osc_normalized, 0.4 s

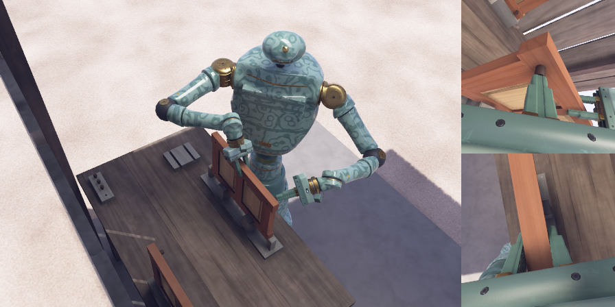R 417 -39 1124, 32 38 -87, 77 -64 1, 28. L 499 125 1126, 44 -84 -32, -41 -50 76, 0. Base. Camera 1423 136 2388, -64 -15 -75, -27 96 4

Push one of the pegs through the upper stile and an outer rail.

[0.011, -0.006, -0.001, -0.002, -0.008, 0.000, 0.04, -0.119, 0.183, 0.054, 0.002, 0.023, 0.012, 1.00, 0.000, 0.000, 0.000]
